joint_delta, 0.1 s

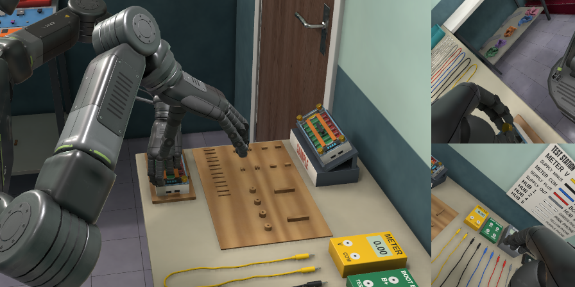R joints 126 56 -76 114 -91 98 -123, 434 -229 358, 0 0 -100, 100 0 0, 96, tips 15 -12 123, 21 106 124, 4 106 125, -13 107 122, -28 104 102. L joints 105 52 -113 108 125 -53 -67, 396 144 51, 0 0 -100, 28 96 1, 7, tips 15 -38 124, 24 -59 125, 7 -59 126, -10 -43 56, -22 -41 51. Torso joints 220. Base. Camera 300 -1028 856, 16 84 -52, 98 -19 0

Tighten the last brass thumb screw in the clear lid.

R506498503497503504499500 L469410546397551294239493t501492497i499507498m500506498r500500499l500500500 T497 B500500500
